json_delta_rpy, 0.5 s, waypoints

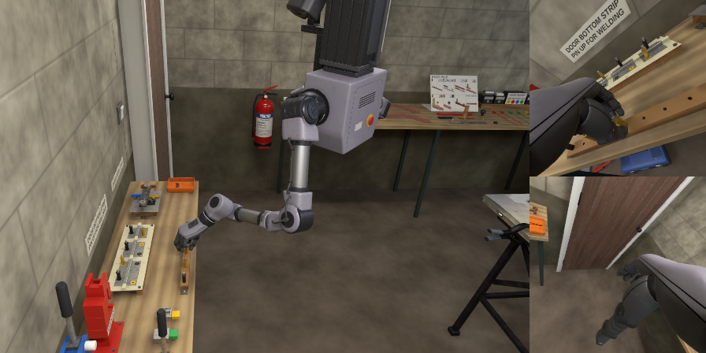R 454 -396 1216, 0 0 -100, 100 0 0, 96, tips 15 -12 123, 26 105 124, 5 106 125, -16 106 122, -40 102 103. L 335 468 897, 7 10 -99, -57 -81 -12, 18, tips 15 -30 125, 22 -63 126, 5 -63 126, -11 -40 66, -27 -37 60. Base. Camera -654 1324 1892, 53 -71 -46, -78 -62 5

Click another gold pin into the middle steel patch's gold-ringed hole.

{"left": {"position": {"x": 0.1, "y": 0.0, "z": 0.1}, "grip": 0.00, "thumb": {"thumb_x": 0.0, "thumb_y": -7.9, "thumb_z": 0.0}, "index": {"index_x": -1.5, "index_y": 12.3, "index_z": 0.2}, "middle": {"middle_x": 0.0, "middle_y": 9.6, "middle_z": 0.1}, "ring": {"ring_x": 0.0, "ring_y": 0.0, "ring_z": 0.1}, "little": {"little_x": -0.4, "little_y": -0.5, "little_z": 0.2}}, "base": {"forward": -0.1, "left": 0.2, "turn_left": 0.0}}
